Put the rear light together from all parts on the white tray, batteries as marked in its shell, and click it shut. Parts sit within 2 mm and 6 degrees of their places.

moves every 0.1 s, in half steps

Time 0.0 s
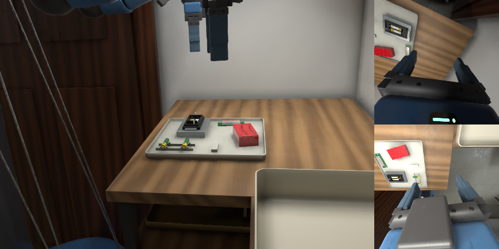C518 R512523413500600500500500400094e438489430 L504533523500600500500500600094e428494540

hold
R500506500 L500506500
R500520500e500518500 L500520500e500518500
R499534501e500536500 L499534501e500536500
R499540501e500544500 L500540500e500544500
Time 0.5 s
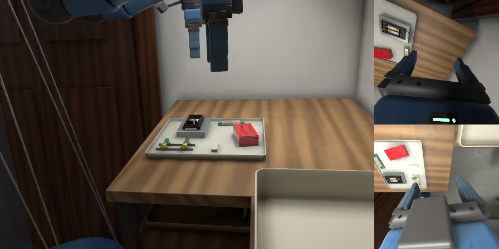C518 R512527413500600500500500400094e437493430 L504537523500600500500500600094e428498540

R500536500e501542499 L500536500e501542499
R500524500e501530499 L500524500e500530500
R500508500
hold
hold
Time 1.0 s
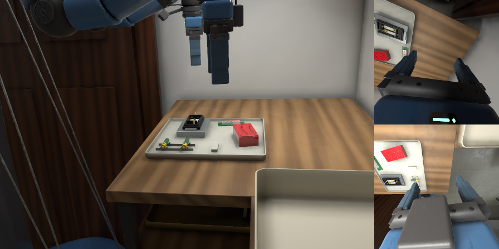C518 R512533413500600500500500400094e438499430 L504542523500600500500500600094e428504540

hold
hold
B500500498
B502500489
B505500475
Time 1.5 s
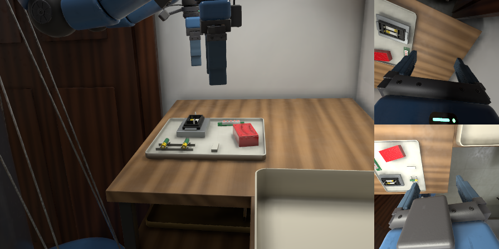C518 R511533412500600500498500400094e437499429 L504543522500600500502500600094e429504540

B508500461
B510501450
B512501440
B514500433
B514500429
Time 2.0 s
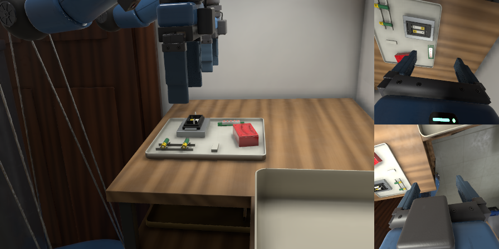C518 R495533382500600500475500403094e429499418 L514543491500600500524500597094e443504527

B514500429
B513500431
B512500437
B511500445
B509500456
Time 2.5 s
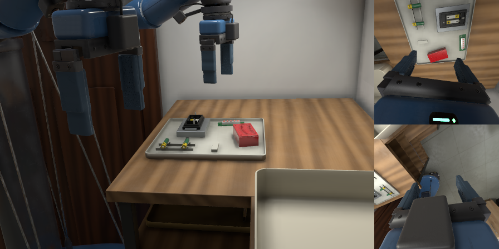C518 R472533356500600500453500412094e415499406 L516543457500600500547500588094e456504509

B506501468
B503501482
hold
hold
hold
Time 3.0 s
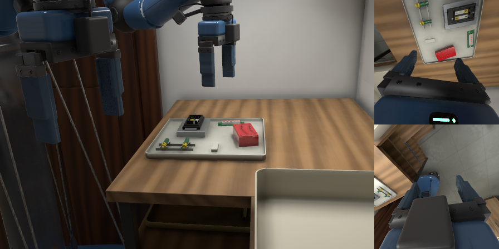C518 R466533352500600500449500414094e411499404 L515543451500600500551500586094e459504504

hold
hold
L490508498500512500460
L475520499500526500460
L450538499500550500460
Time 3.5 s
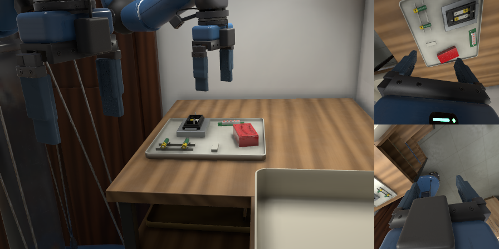C518 R467533352500600500449500414094e411499404 L512546451500600500563500578094e457505505

L429554499500574500500
L412568498500592500460
L405574496499600501460
L411570497499596501460
L424562496500582500461
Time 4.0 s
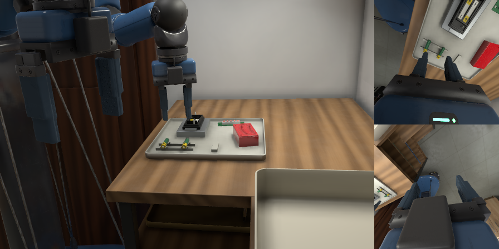C518 R466533352500600500449500414094e411499404 L490563450500600500599500510043e443510514

L446544497500558500500
L467526500499536501500
L484510501499516501500
L496502501500504500500
hold
hold
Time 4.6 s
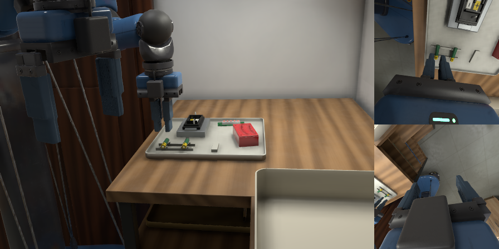C518 R466533352500600500449500414094e411499404 L482570450500600500598500479015e439510518

hold
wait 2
L500504500
L500510500
L500518500
L501526501500498500500
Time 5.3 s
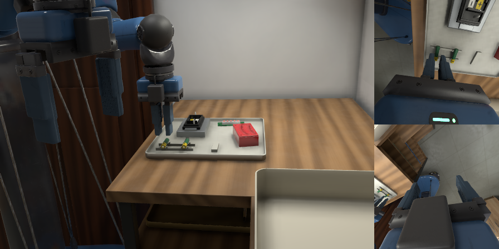C518 R466533352500600500449500414094e411499404 L482573450500600500598500479015e440510518

L500528503
L500526503500498500500
L500520503500498500500
L500512500500498500492
L500508500
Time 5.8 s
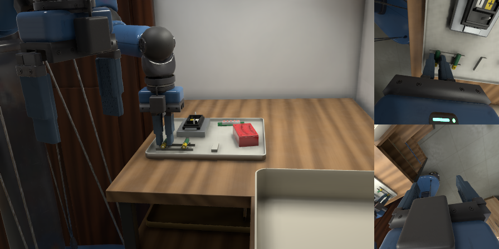C518 R466533352500600500449500414094e411499404 L482578450500600500598500481015e440510517

hold
L500502500
hold
hold
L500502500500500500497
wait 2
L499490501
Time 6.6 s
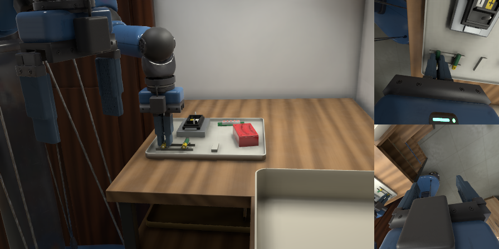C518 R466533352500600500449500414094e411499404 L482578450500600500598500481009e440510517

L500478503500496500500
L503460506500484500500
L507448510500468500500
L510458518500444500500
L514476525500422500500
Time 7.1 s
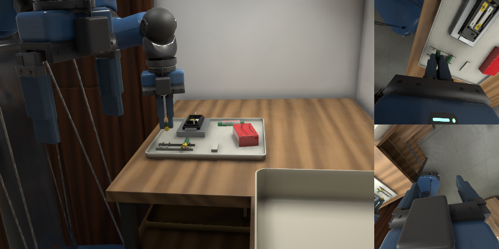C518 R466533352500600500449500414094e411499404 L483569453500600500600500507009e439511519

L515488529500410500500
L517496531500404500500
L518500532500400500500
L518500532500400500500
L517500533503402500500
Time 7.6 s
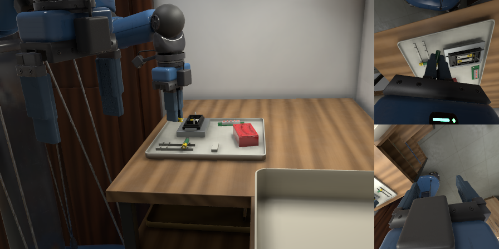C518 R466533352500600500449500414094e411499404 L488567461500600499555501583009e437511523

L517500533503402500500
L517500531500400500500
L517500531500400500500
L518500532501400499500
L518500532501402499500
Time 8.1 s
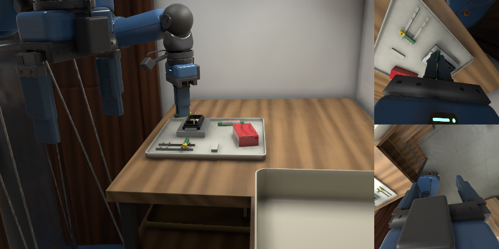C518 R466533352500600500449500414094e411499404 L494567471500600500456500590009e436511525

L517500531500402500500
L517500531500402500500
L515498529501410499500
L513498523501424499500
L509500516499446499500
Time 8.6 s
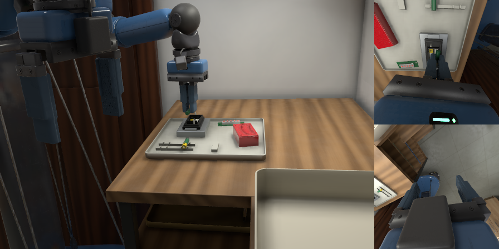C518 R466533352500600500449500414094e411499404 L498567478500600500404500529009e435511527

L505500512499468499500
L503500506500486500500
hold
hold
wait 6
L499502499500498500500
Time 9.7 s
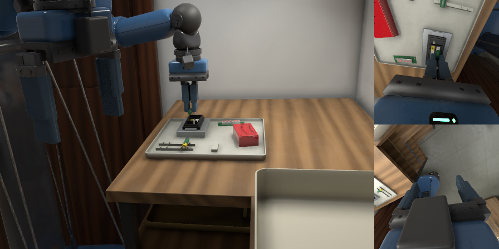C518 R466533352500600500449500414094e411499404 L499567479500600500402500519009e434511527

L497504500
L497510500
L499516499
L499520499
L500520500
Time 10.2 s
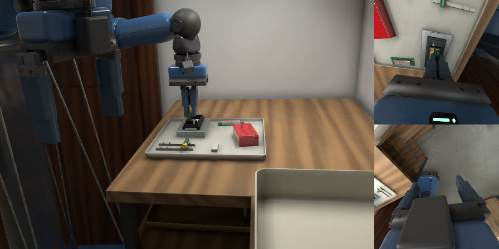C518 R466533352500600500449500414094e411499404 L498570479500600500402500518009e434511527

L499520501
L499520501
L499520501
L499518501
hold
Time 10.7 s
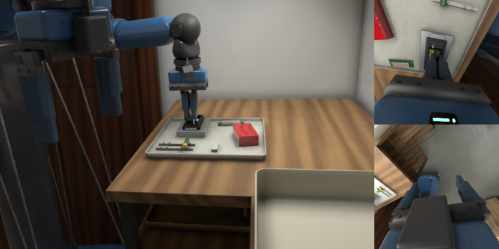C518 R466533352500600500449500414094e411499404 L498573479500600500402500518009e434511527

hold
L500508503501500501506
L500500503
L499498501
L499498501
hold
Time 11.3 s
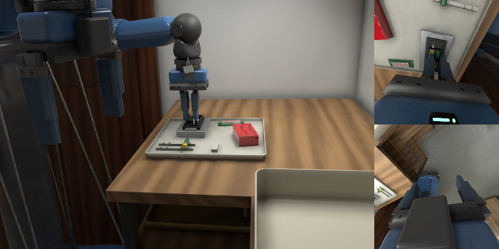C518 R467533352500600500449500414094e411499404 L498573479500600500402499518015e434511527

hold
hold
hold
hold
L500488500
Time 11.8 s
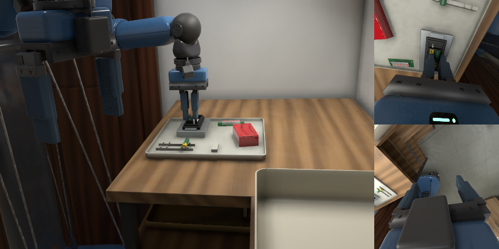C518 R466533352500600500449500414094e411499404 L498573479500600500402500518015e434511527

L500478500
L500478500
L497482497
L498490486
L497496473
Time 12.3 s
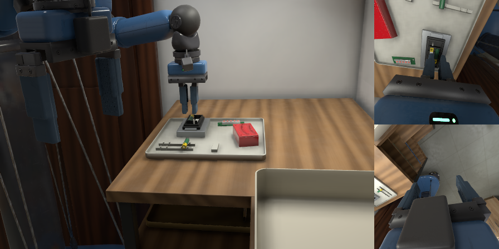C518 R466533352500600500449500414094e411499404 L498568478500600500402500518015e435511527

L495500453
L494500433
L490500417
L489500410
L490498420
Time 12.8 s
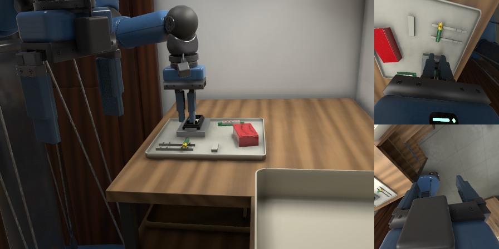C518 R466533352500600500449500414094e411499404 L496568459500600501402500518015e442510518

L494500436
L495506456
L496510474
L498508489
hold
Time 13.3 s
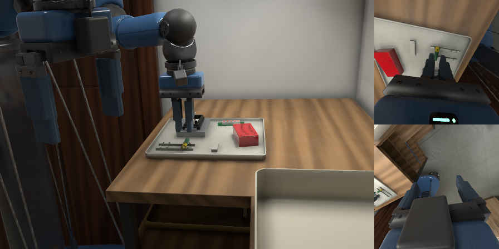C518 R466533352500600500449500414094e411499404 L494570448500600501402500518015e446509511

hold
hold
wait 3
L499502501
L499508501
L500518500
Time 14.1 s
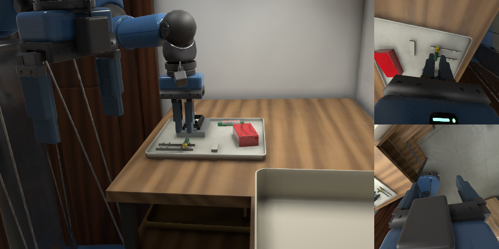C518 R466533352500600500449500414094e411499404 L494571448500600500402500518015e446509511

L501524501
L501526501
L500526500
L500520500
L499512501499500499491
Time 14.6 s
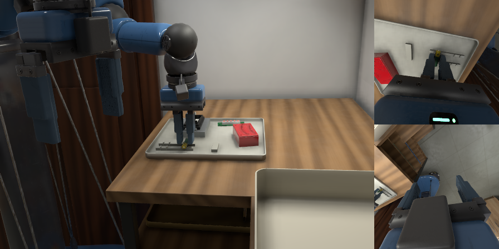C518 R466533352500600500449500414094e411499404 L494578448500600500402500518015e446509511

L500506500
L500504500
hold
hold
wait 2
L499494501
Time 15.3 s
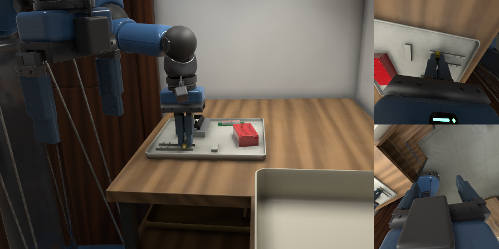C518 R466533352500600500449500414094e411499404 L494579448500600500402500518009e446509511

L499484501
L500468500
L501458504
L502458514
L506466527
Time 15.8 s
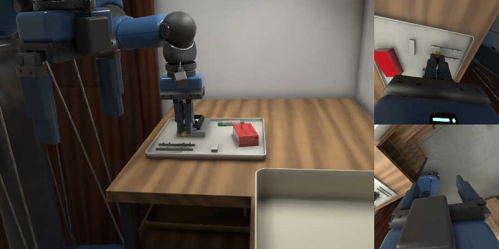C518 R466533352500600500449500414094e411499404 L495571449500600500402500519010e445509513

L512478546
L515490565
L518496580
L519500587501500501504
L517500579
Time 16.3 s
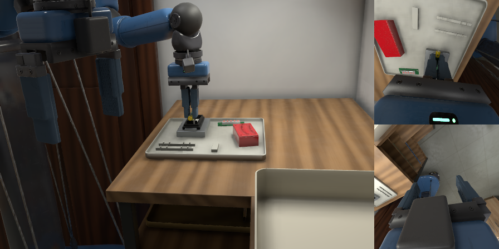C518 R467533352500600500449500414094e411499404 L499567468500600499402500518009e440511522

L514500563501500499500
L510500542
L506500524
L502500511
hold
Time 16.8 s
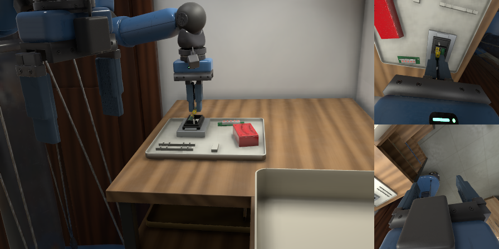C518 R466533352500600500449500414094e411499404 L502567478500600500402500519009e437511525

L500500500
hold
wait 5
L500502500
L500504500
L501510499
